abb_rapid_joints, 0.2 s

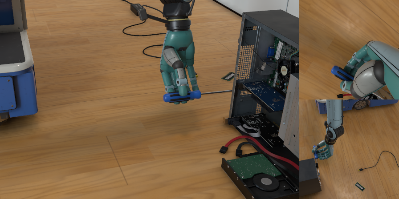R joints -84 84 38 35 -40 28 -58, 432 617 93, 82 -2 -57, -57 2 -82, 21, tips 18 36 148, 25 75 149, 5 76 149, -14 72 145, -32 73 130. Camera 1283 237 573, -83 29 -47, 32 95 3
MoveAbsJ [-84.1,83.5,38.1,34.6,-40.4,28.2,-57.7], vmax, fine, tool0;
g_MoveTo 21.0;
Set_thumb [18.1,36.5,147.9];
Set_index [24.9,75.0,149.4];
Set_middle [5.4,75.6,148.9];
Set_ring [-14.4,71.6,144.9];
Set_little [-32.4,72.7,129.9];

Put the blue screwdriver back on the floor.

MoveAbsJ [-84.2,83.6,37.8,34.6,-40.3,28.8,-57.9], vmax, fine, tool0;
g_MoveTo 6.2;
Set_thumb [17.3,56.2,141.9];
Set_index [23.8,63.0,145.3];
Set_middle [5.3,69.2,146.4];
Set_ring [-14.7,69.4,143.9];
Set_little [-32.3,72.7,130.0];
